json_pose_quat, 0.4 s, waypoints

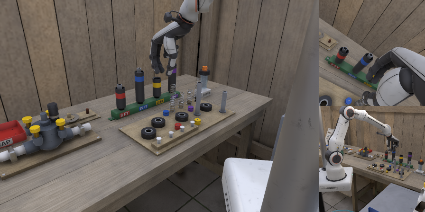R 591 377 982, 2 1 -100, 68 73 2, 31, tips 21 40 176, 34 93 178, 9 93 178, -14 57 93, -30 56 84. Base. Camera -270 280 1218, 90 12 -41, 13 -99 1
{"arm": {"position": [0.591, 0.377, 0.982], "rotation": [0.006, 0.368, 0.930, 0.006], "gripper": 0.031, "thumb": [0.021, 0.040, 0.176], "index": [0.034, 0.093, 0.178], "middle": [0.009, 0.093, 0.178], "ring": [-0.014, 0.057, 0.093], "little": [-0.030, 0.056, 0.084]}, "base": [0.000, 0.000, 0.000]}

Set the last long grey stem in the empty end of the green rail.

{"arm": {"position": [0.608, 0.234, 0.968], "rotation": [0.001, 0.423, 0.906, -0.003], "gripper": 0.032}}
